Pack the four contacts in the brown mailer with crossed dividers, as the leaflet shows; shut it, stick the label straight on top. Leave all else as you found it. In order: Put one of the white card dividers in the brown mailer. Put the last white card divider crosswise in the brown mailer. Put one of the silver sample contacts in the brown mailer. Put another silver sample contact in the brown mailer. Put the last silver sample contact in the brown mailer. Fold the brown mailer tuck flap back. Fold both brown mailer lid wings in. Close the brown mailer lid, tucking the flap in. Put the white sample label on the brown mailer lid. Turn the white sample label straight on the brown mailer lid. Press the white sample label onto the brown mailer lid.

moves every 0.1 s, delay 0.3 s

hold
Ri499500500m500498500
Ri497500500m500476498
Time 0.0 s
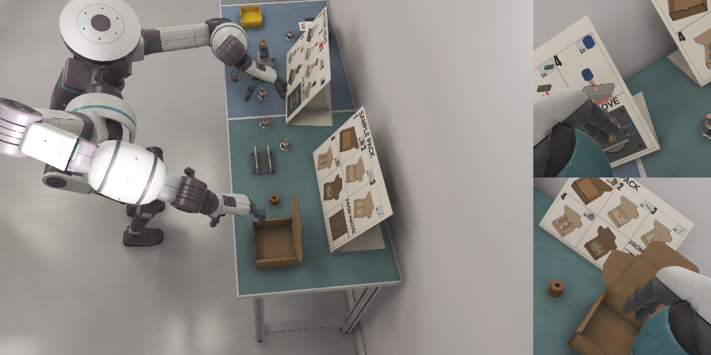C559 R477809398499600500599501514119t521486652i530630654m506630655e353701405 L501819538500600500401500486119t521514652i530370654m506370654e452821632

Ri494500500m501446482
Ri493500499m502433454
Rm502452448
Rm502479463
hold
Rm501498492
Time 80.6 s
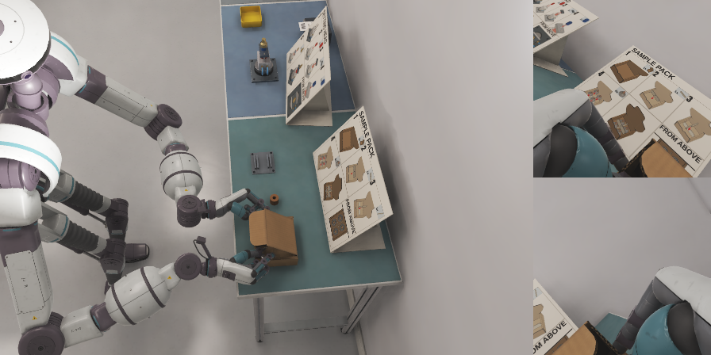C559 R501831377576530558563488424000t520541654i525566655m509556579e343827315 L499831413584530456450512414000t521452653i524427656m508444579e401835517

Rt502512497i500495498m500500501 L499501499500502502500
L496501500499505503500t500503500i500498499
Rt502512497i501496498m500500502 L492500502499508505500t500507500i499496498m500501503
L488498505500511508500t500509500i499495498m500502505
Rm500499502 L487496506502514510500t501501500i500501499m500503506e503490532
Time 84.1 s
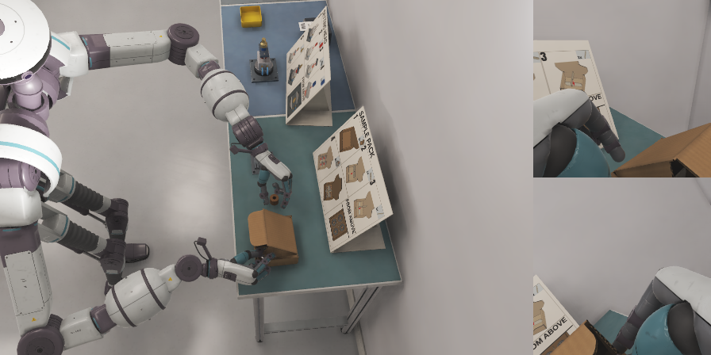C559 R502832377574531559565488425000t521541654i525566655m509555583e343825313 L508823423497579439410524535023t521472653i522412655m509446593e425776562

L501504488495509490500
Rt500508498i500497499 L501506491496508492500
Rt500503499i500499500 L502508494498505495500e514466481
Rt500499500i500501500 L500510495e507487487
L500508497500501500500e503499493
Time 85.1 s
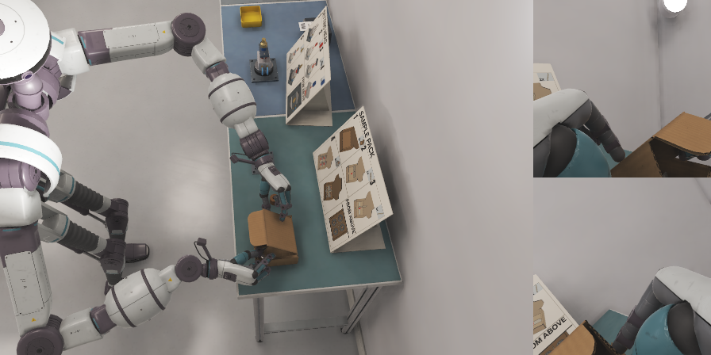C559 R502832377574532559565488425001t521538655i525566655m509555583e343824313 L508829414500572431427547549023t521472653i522412655m509446593e434757551

R489497493498489507500i498517497m500500507 L500508500e500505498
R489497491496486510500t500505500i500500498m500500506e509435459 L499509499e500504498
R493497490493485511500t501504500i501495499m500500503e516428461 Li500503499e501503498
R497496489490486510500t500500499i500497500m500500502e524422467 Li500504499
R501496488488488510500t500493500i499505500e525426475 Li500505500
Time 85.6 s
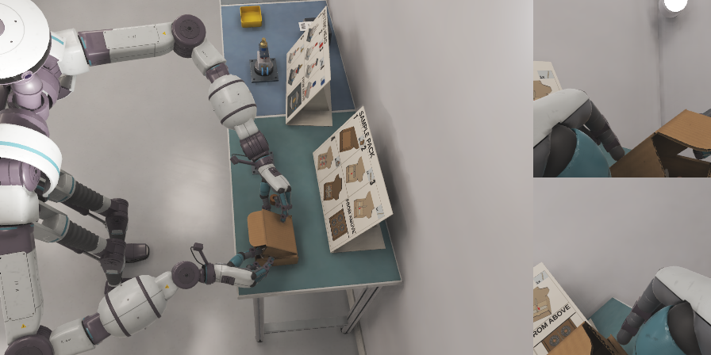C559 R498831376566536566573492432014t521533654i523581656m509554589e344811303 L509830414500572431427547549024t521472653i522409655m509446593e434758551

R502496488489489510500t500490500i499509500e522439484 Lt499500500i500504499m500500499
R502497489489488509500t501490500i499509500e519452490 Lt499497500i500505499m500500497
R502495489488487507500t500494500e515463494 Lm500501496
R502493490488487505500t500498500e511472496 Lm500500496
R502492492488485504500t500501500e510479498 Lm500500496
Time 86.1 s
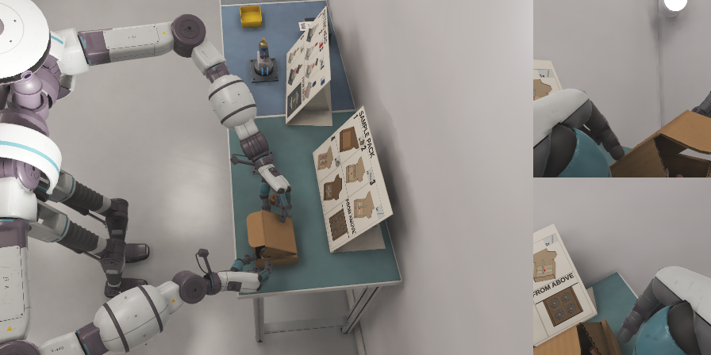C559 R495831371541557571587497451017t521531653i523582655m509554592e353777289 L509831415500572431427547549022t522470653i522409655m509446593e434758550

R501491496489484501500t500503500i500501500e508489500 Lm500500496
R502486498491483497500e504494500
R501487501492483494500 Lm500499497
R502486502493483492500
R502487503494484491500
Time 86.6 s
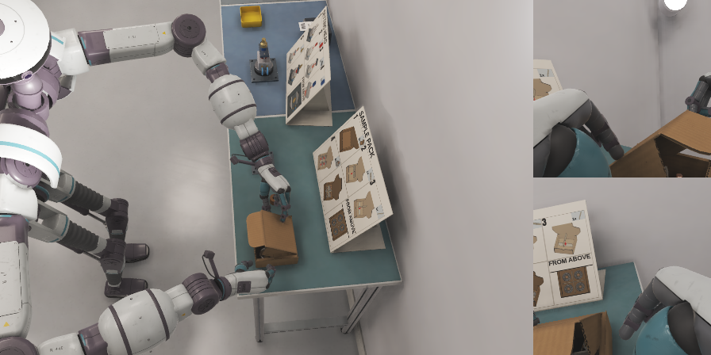C559 R494827367518575563598495478024t521527653i522588655m509554592e359764287 L508831415500572431427547549021t522469653i522409654m509446586e434758550

R502486503494484491500
R501486503495484490500
R501486503495483490500
R501487502495484491500
R501486503495485491500
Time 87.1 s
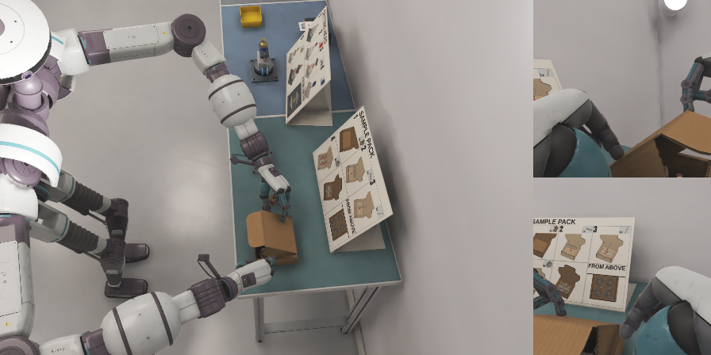C559 R495819368511581557597479510023t521528653i522588655m509554592e361764287 L508831415500572431427547549022t522469653i522409654m509445584e434758550

R501489503496487492500
R501492501497490494500
R501496500498494497500
R502499500499497499500
hold
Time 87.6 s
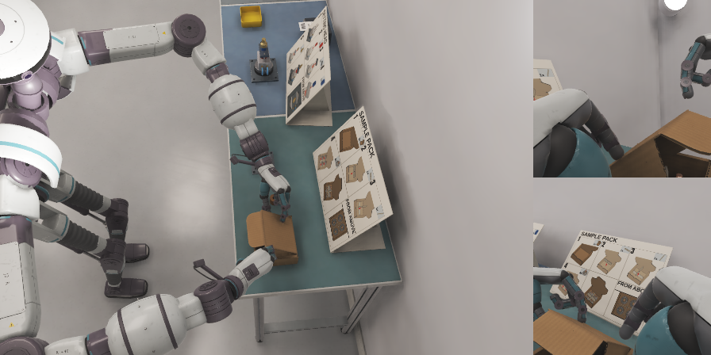C559 R495813369510585552587467537023t521528653i522588655m509554592e363768288 L508831415500572431427547549022t522469653i522409654m509445584e434758550

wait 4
R501501499
hold
hold
hold
R500501510 L500504498t500497499i501507499
R500500522 L500503498
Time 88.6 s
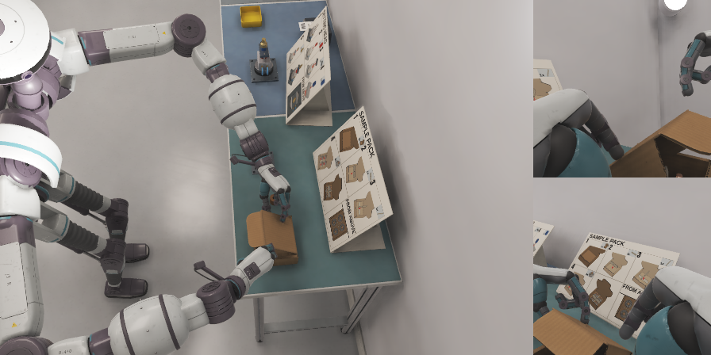C559 R495812369510585552585466541023t521528653i522588655m509554592e364770289 L508831415500572431427547549022t522469653i522409654m509445584e434758550

R499501532500501500500
R498502536
R497503537
R497503535500500501500 Lt499499500
R499506527498500503500
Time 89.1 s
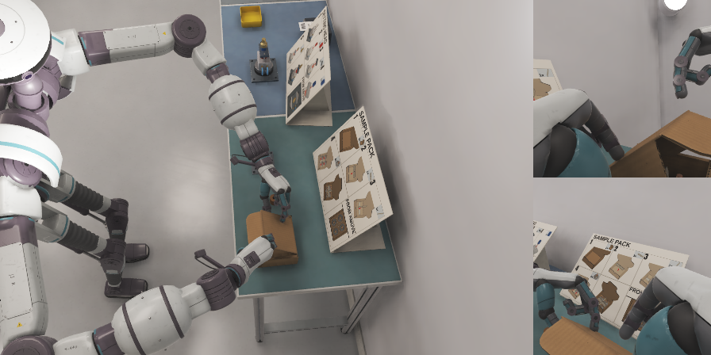C559 R495812377510585552585466540023t521528653i522588655m509554592e366772290 L509831414500572431427547549019t522467652i522410654m509445584e434758550

R502508518497500506500e516506508
R504509512497500506500
R505511508497500505500
R506514504
R508514501500500500500
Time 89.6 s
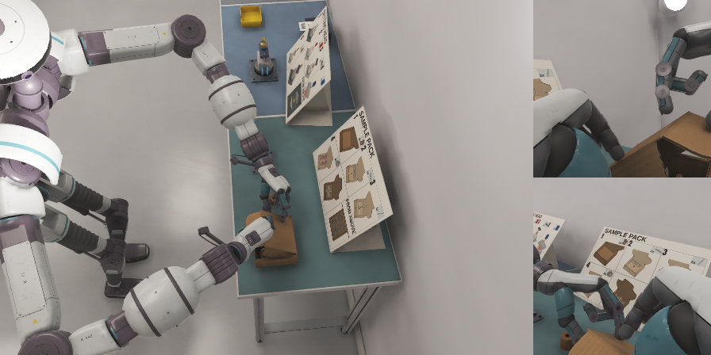C559 R494815394505587549587472541023t521528653i522588655m509554592e373776294 L509831414500572431427547549019t522467652i522410654m509445584e434758551

R509514501500500501500
R510513502498500504500
R510512502497500505500 Lt500499500i500504500
R508513501497500505500
R503513500500500499500 Lm500500499
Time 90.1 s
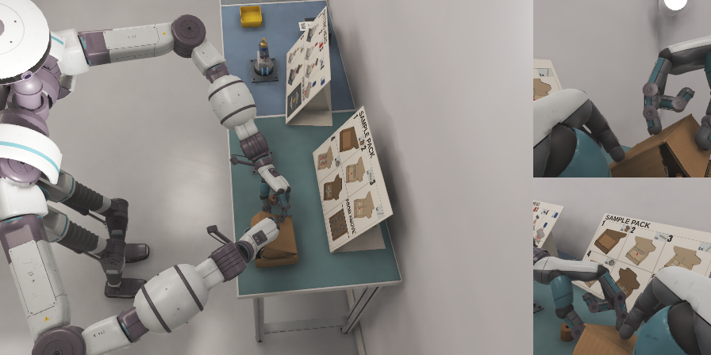C559 R498822395500588548588477542024t522527653i522588655m509554592e378781297 L508831414500572431427547549017t522466652i522412654m509445584e434758551

R498514499503500493500t498503499
R494516498505500489500 Lt499501501i500501500
R493516497506500488500t498504499 Lt498508502i499496501m500500509
R494514498506500490500t498505499 Lt499510502
R496511498504500493500t497502500i499501500 L501502499t499511501m500500507
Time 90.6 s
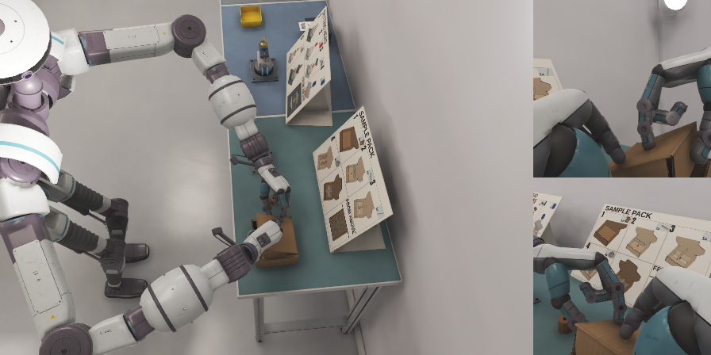C559 R499828396501588548588476542026t522525653i522589655m509554592e380784300 L508832415500572431427547549014t523464652i523415654m509445583e434758551

R498507499t497501500i499501500 Lt499512501m500500503
R498504500499500502500i499501499 L500501500t498512501m500500502
R498502501497500507500t498498499i499504499 L499493505t498512501
R498502500495500510500t498497499 L498483512t498512501
R498503500494500511500i499502500e512491501 L498475524t500501500
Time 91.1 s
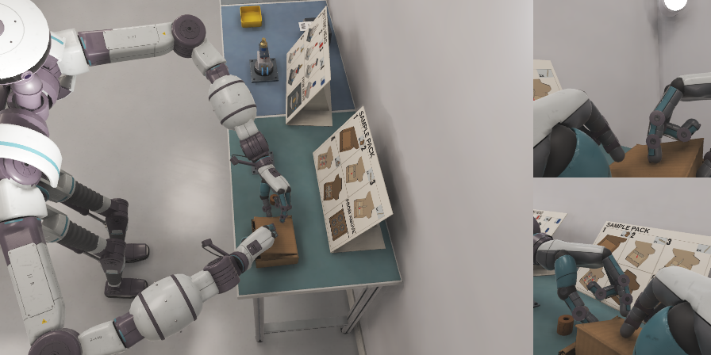C559 R497832395513584553583462540026t522526653i522591655m509554592e372787297 L509831414500572431427547549019t522468652i522411655m509446592e434758550

R498504500494500511500t500498500 L497474536500499499500t501496500i501504500
R498505500495500510500 L497479546500497499500t501490500i501507500e481483538
R499506501495500509500t502499501i500498500 L497485552501495498500t501489500e474497545
R500505501496500508500 L497488554501494498500t500488500i501507500e467516549
R499506501496500507500i500496500 L497492554501493498500t500498499i500504499
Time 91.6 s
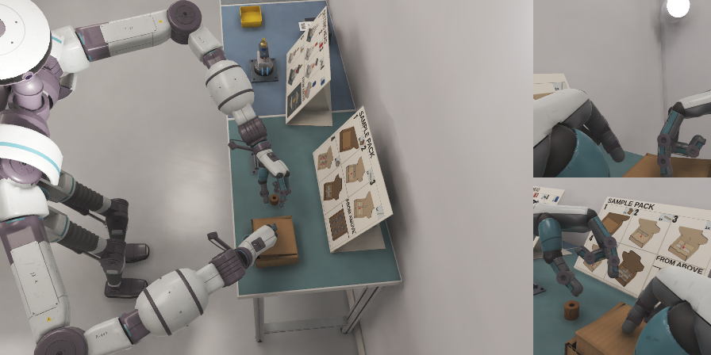C559 R495834395497589546589481542033t520522653i521597654m509554592e377784298 L508821426502573431426548548026t521476653i522413655m509446593e431751560

R500504500497500505500i500495500 L498490555501492497500t500496498i501508498m500500497e456541546
R500503500498499503500i500495500 L498490555502492496500t500499500i500501500m499500500e455537541
Ri500496500 L498492555502492496500t500498501m500500501e458527535
R499501500i500496500 L498491554501492497500t500499501e461516530
R500495500500500501500 L498492554501493497500t500499500i500502500m501500500e462510528
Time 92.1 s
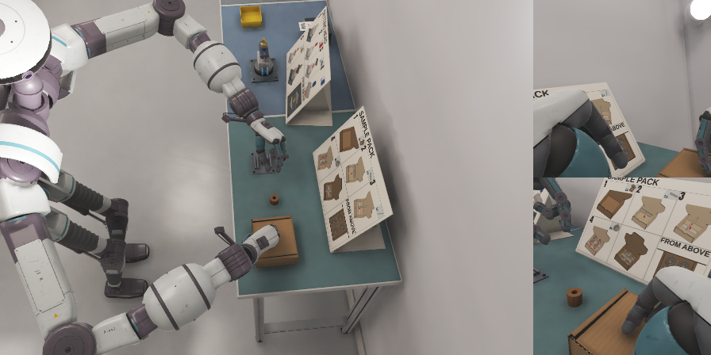C559 R495836395488590541590493542033t522521654i521596655m509554592e382784300 L507815453513574434423550540011t522466653i523422654m509446592e412762585

R500488500 L499491554501493497500t500498500i499500500e464505526
R500481501i500501500 L499492555502492497500i500499500e465502524
R500478500t500501500 L498491555502492496500i500499500m499500500e465499522
R500480500i500502500 L498491555502492496500
R499487500 L498492554501492497500
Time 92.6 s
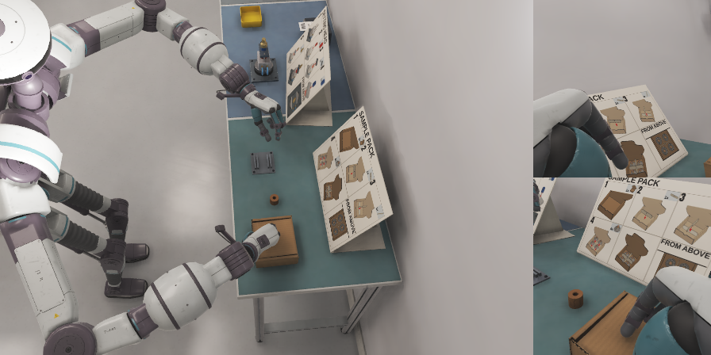C559 R494833395486590540590495543031t522521654i522592655m509554592e383783300 L507810483527574439421553531009t522463653i523423655m509446593e391771602

R500494500 L498492554501492497500
L499491554502492497500
L499491555502492497500
L499491555502492497500
L499492555502492497500
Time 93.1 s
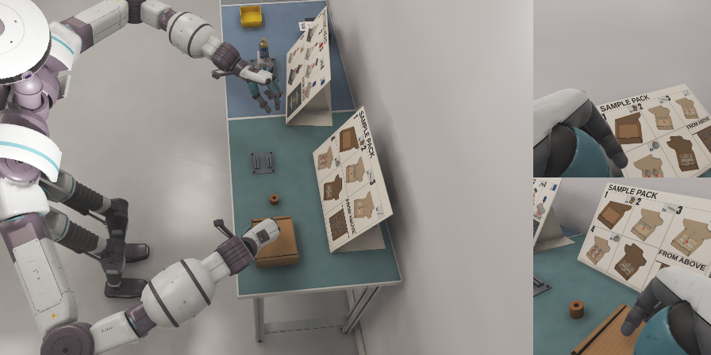C559 R494825395486590540590495543032t522522654i522594655m509554592e383780299 L507805512540574446421558520008t522462653i523422655m508446593e373771613

L499492554501492497500
L499491554501492496500
L499491554502492496500
L499492555502492497500
L499492555502491497500
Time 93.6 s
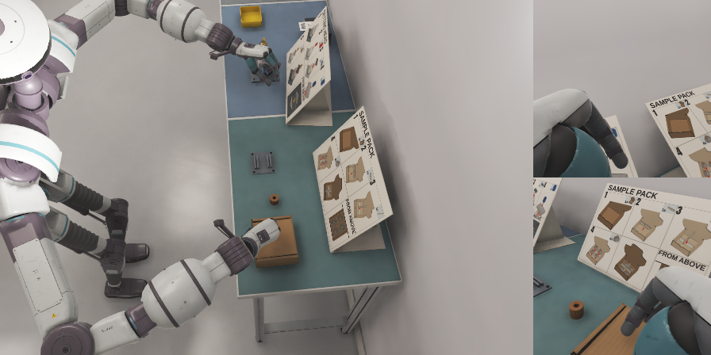C559 R495825395486590540590495543032t522522654i522594655m509554592e383780299 L507800545553573456422562510008t522462653i523422655m508446593e358767620

L499491555502491497500
L499492555502492497500
L499490555502492496500
L499491555502492496500
L499493555502492497500
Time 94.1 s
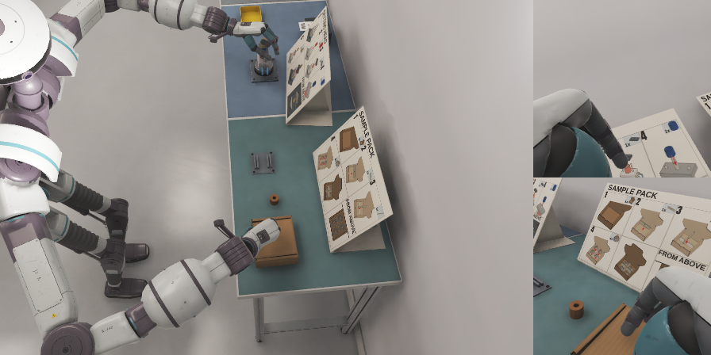C559 R495825395486590540590495543032t522522654i522594655m509554592e383780299 L507796572562571466425566501008t522462653i523422655m508446593e346765623

L500493555502491497500
L500499554502491496500
L500506555502491496500
L501514554502491496500
L500521552502491496500
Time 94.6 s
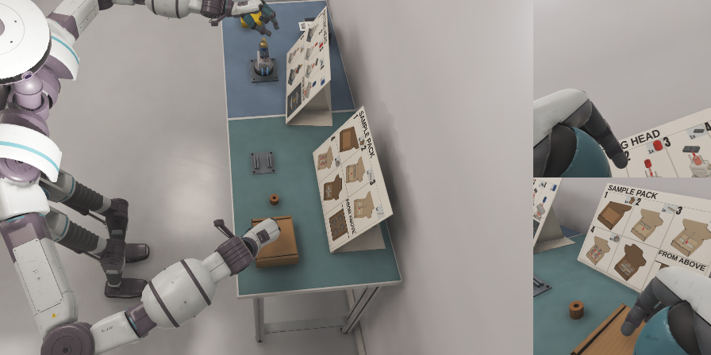C559 R495825395486590540590495543032t522522654i522594655m509554592e383780299 L507791605571567480431571492008t522462653i523422655m508446593e339764625

L500528549502491497500
L500530548502491497500
L500531546502491496500
L500532546502491496500
L501531545502492497500
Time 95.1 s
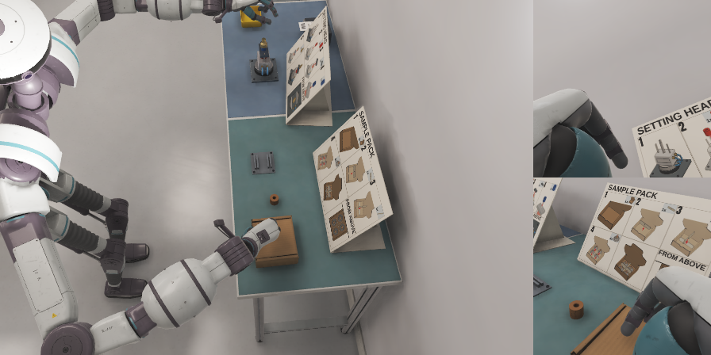C559 R495825395486590540590495543032t522522654i522594655m509554592e383780299 L508800633578563493437576484008t522462653i523422655m508446593e337776622

L501528541502492497500
L501522532501493497500
L501517521501495498500
L501507511
hold
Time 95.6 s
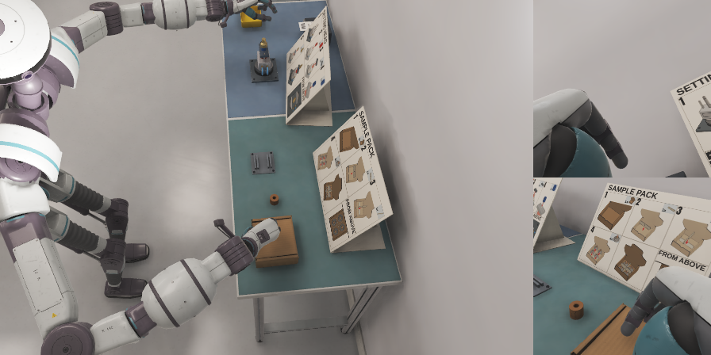C559 R495825395486590540590495543032t522522654i522594655m509554592e383780299 L508815657581558506444580478008t522462653i523422655m508446593e342790617

hold
hold
hold
hold
R499499501
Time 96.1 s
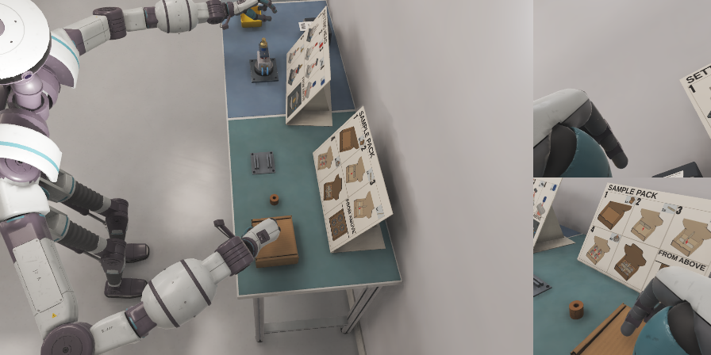C559 R495825395486590540590495543032t522522654i522594655m509554592e383780299 L508818661582557508446581477008t522462653i523422655m508446593e344794614

hold
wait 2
B501500500
B509500500
B524499500
B540498500
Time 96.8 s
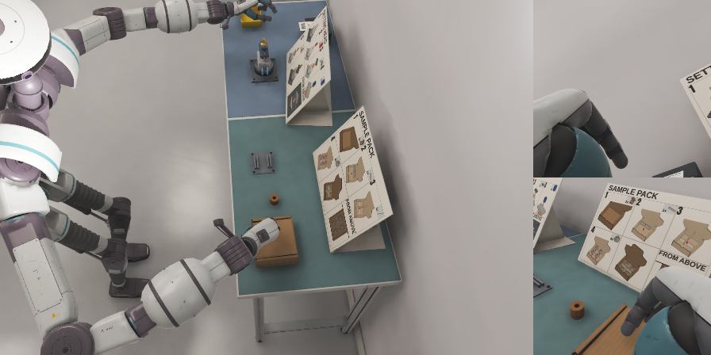C559 R494825395486590540590495543032t522522654i522594655m509554592e383780299 L508818661582557509446581477008t522462653i523422655m508446593e344794614

B549498500
B551498499
B545498499
B531498500
B514499501
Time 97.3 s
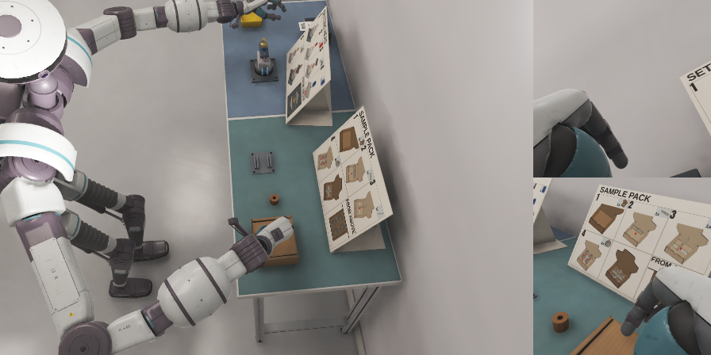C559 R505824396487591540590494543032t522522654i522594655m509554592e398780300 L518817662582556509447581477008t522462653i523422655m508446593e359794615

hold
hold
hold
hold
hold
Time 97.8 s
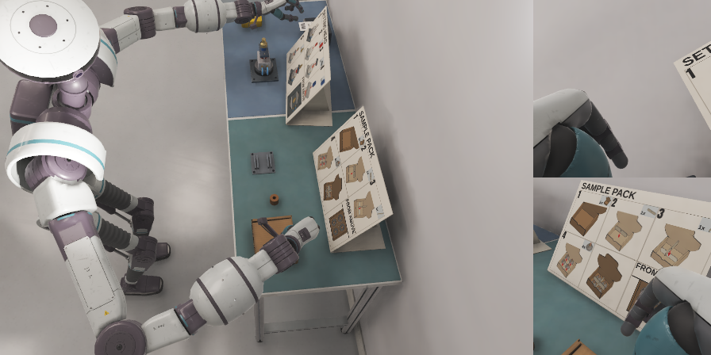C559 R524825396485590540590495543032t522522654i522594655m509554592e412780301 L537819662582557509446581477008t522462653i523422655m508446593e373794615

hold
hold
hold
hold
R500500498499497499500t500502500i500498500 L500512499500500498500
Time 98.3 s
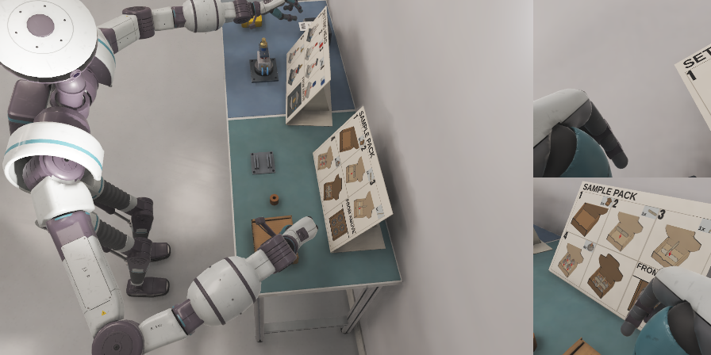C559 R523825396486590540590495543032t522522654i522594655m509554592e412780301 L537818662582557509446581477008t522462653i523422655m508446593e373794615

R499499495498493497500t500506500i501495500 L500525498501500496500
R498498493497489496500i501495500 L500534497501500494500
R498497492496486495500t500505500i501495500 L501533498501500493500
R498497490495484494500t499505500i500495500 L505527498500500495500
R497498489495484494500t500505500i500495500 L511517499500500497500
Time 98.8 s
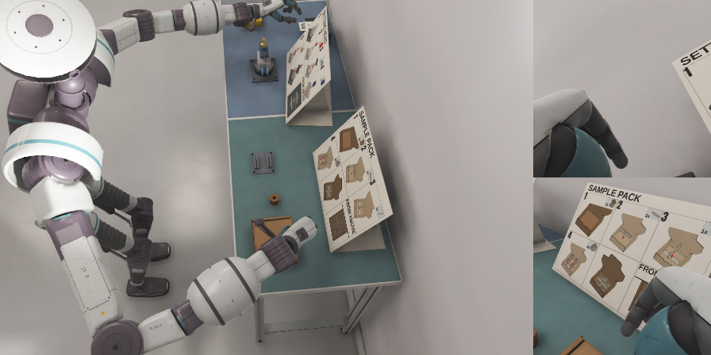C559 R522825395486591538588494547029t522524654i522592655m509554592e412780301 L536823662583555509448583478008t522462653i523422655m508446593e374798613

R497498489496484494500t500505500i500495500 L514507501
R497498489496484494500t500505500i500495500 L514503501t499498500i500502500
R497497490495484494500t500505500i501495500 L509500501t499495500i500505500
R496497490495484494500t500505500i501495500 L504500500
R496498490495484494500t500505500i501495500 Lt500495500i501505500
